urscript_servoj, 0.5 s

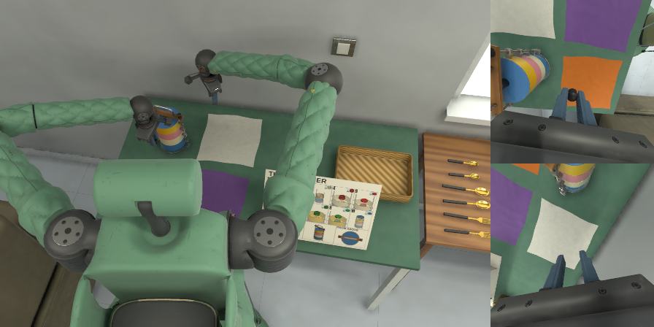R joints 91 22 -110 84 -87 70 -57, 856 -15 256, 0 0 -100, 88 48 0, 28. L joints 89 51 -110 120 79 -72 -37, 643 205 252, 0 -1 -100, -96 30 0, 17. Torso joints 887. Base. Camera -306 -233 1672, 51 5 -86, 2 -100 -5
servoj([1.5939, 0.3846, -1.9215, 1.4700, -1.5226, 1.2263, -0.9975]) # right
rq_move(191) # right
servoj([1.5607, 0.8893, -1.9123, 2.0921, 1.3774, -1.2641, -0.6371]) # left
rq_move(216) # left
set_torso([0.887])
set_base([0.000, 0.000, 0.0000])

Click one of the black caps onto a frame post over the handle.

servoj([1.5497, 0.3945, -1.9381, 1.3923, -1.5296, 1.1919, -1.4446]) # right
servoj([1.6049, 0.8816, -1.8831, 1.9334, 1.4807, -1.2876, -0.8092]) # left
rq_move(255) # left
set_base([0.000, 0.000, 0.0003])
